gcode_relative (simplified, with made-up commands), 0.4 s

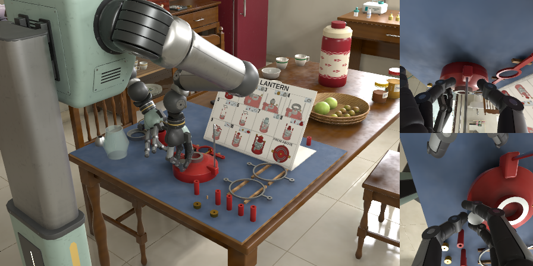R 390 1 87, 1 1 -100, 100 2 1, 25, tips 0 -6 141, 23 1 145, 0 37 153, -23 9 147. L 467 121 88, 6 -61 -79, 100 9 0, 38, tips 0 29 145, 23 -102 129, 0 -27 146, -23 -102 129. Base. Camera -554 -956 863, 67 60 -44, 66 -75 -3

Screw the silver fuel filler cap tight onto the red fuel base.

T1 G91 G1 X0.0 Y0.0 Z0.0 A0.0 B0.0 C0.0 S29.6
T1 M100 (thumb) 0.0 -4.8 0.7
T1 M100 (index) 0.0 3.4 0.3
T1 M100 (middle) 0.0 5.5 -0.8
T1 M100 (ring) 0.0 5.0 0.1
T2 G91 G1 X40.3 Y77.7 Z24.2 A7.3 B0.8 C23.8 S8.7
T2 M100 (thumb) 0.0 -7.8 -1.6
T2 M100 (index) 0.0 2.0 1.5
T2 M100 (middle) 0.0 11.3 -3.1
T2 M100 (ring) 0.0 1.0 0.9
